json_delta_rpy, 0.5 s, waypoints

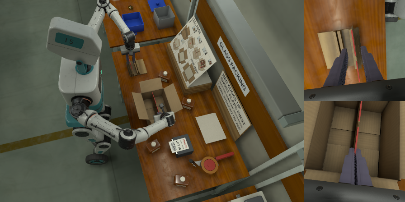R 506 -134 920, -12 55 -83, 98 21 0, 2. L 327 272 976, 0 0 -100, -98 -21 0, 30. Base. Camera 339 -853 2454, 7 47 -88, 100 -7 5

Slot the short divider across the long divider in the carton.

{"right": {"position": {"x": 0.1, "y": -0.2, "z": -0.8}, "rotation": {"roll": 0.1, "pitch": 0.0, "yaw": 0.0}, "grip": 0.00}, "left": {"position": {"x": 0.9, "y": 0.2, "z": -62.1}, "rotation": {"roll": 0.1, "pitch": 0.0, "yaw": 0.0}}}
